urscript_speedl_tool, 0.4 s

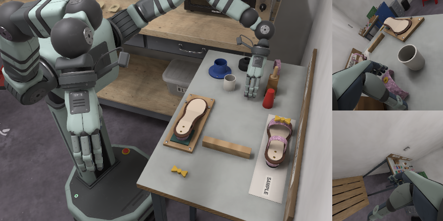R -158 463 378, -1 100 0, 11 0 -99, 81, tips 13 -10 103, 18 89 104, 3 90 105, -11 90 102. L 265 774 885, -1 100 1, 33 0 95, 81, tips 13 10 103, 18 -89 104, 3 -89 105, -10 -90 102. Base. Camera 1721, -4 71 71, 100 6 0

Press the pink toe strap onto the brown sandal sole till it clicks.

speedl(in_tool([0.000, 0.000, 0.000, 0.00, 0.00, 0.00]), a=5) # right
rq_move(0) # right
set_thumb([0.000, 0.000, 0.000]) # right
set_index([0.000, 0.000, 0.000]) # right
set_middle([0.000, 0.000, 0.000]) # right
set_ring([0.000, 0.000, 0.000]) # right
speedl(in_tool([0.001, -0.001, 0.008, 0.00, 0.00, 0.00]), a=5) # left
rq_move(0) # left
set_thumb([0.000, -0.016, 0.002]) # left
set_index([0.000, 0.006, 0.002]) # left
set_middle([0.000, 0.003, 0.000]) # left
set_ring([0.000, 0.004, 0.000]) # left
set_base([0.000, 0.000, 0.000])
